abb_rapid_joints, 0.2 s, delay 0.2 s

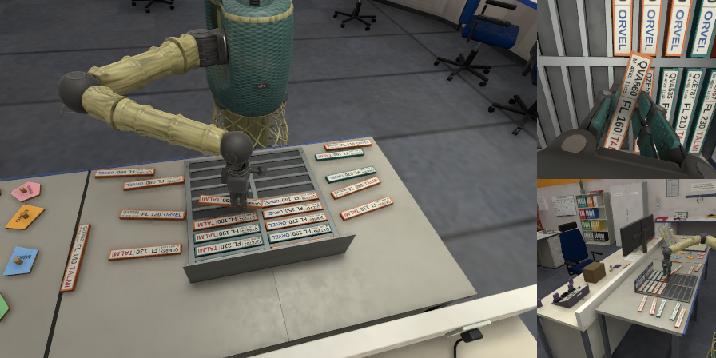R joints 101 49 80 109 -83 -85 -13, 712 -194 75, 0 1 -100, 95 -31 0, 29. Torso joints 541. Base. Camera 1237 -273 817, -61 20 -77, 25 97 5
MoveAbsJ [101.5,48.6,79.5,108.8,-83.2,-85.4,-13.0], vmax, fine, tool0;
g_MoveTo 29.4;
Set_torso [541.1];
Set_base [0.0,0.0,0.0];

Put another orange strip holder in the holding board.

MoveAbsJ [100.5,51.5,79.1,110.3,-84.6,-84.9,-30.1], vmax, fine, tool0;
g_MoveTo 19.6;
Set_base [-0.2,0.0,0.0];
